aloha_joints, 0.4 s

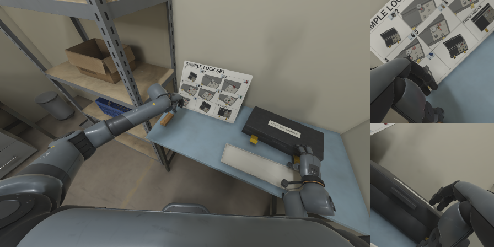R joints -36 8 19 107 -28 5 47, 391 -520 71, 64 -27 -72, 66 -28 70, 76, tips 17 1 124, 28 93 125, 6 93 125, -13 41 67. L joints 44 39 -53 91 41 -50 25, 662 71 100, 7 -4 -100, -84 53 -8, 34, tips 17 -22 123, 26 -72 125, 6 -72 124, -15 -72 121. Torso joints 696. Base. Camera 125 3 644, 61 3 -79, 4 -100 0
[0.760, 0.683, -0.923, 1.586, 0.724, -0.870, 0.431, 0.35, 0.017, -0.022, 0.123, 0.026, -0.072, 0.125, 0.006, -0.072, 0.124, -0.015, -0.072, 0.121, -0.627, 0.133, 0.328, 1.872, -0.488, 0.091, 0.826, 0.79, 0.017, 0.001, 0.124, 0.028, 0.093, 0.125, 0.006, 0.093, 0.125, -0.013, 0.041, 0.067, 0.696, 0.000, 0.000, 0.000]

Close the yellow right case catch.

[0.760, 0.683, -0.923, 1.585, 0.724, -0.870, 0.430, 0.35, 0.017, -0.022, 0.123, 0.026, -0.072, 0.125, 0.006, -0.072, 0.124, -0.015, -0.072, 0.121, -0.590, 0.007, 0.353, 1.906, -0.537, 0.028, 0.774, 0.79, 0.017, 0.001, 0.124, 0.028, 0.093, 0.125, 0.006, 0.093, 0.125, -0.013, 0.040, 0.066, 0.696, 0.000, 0.000, 0.000]
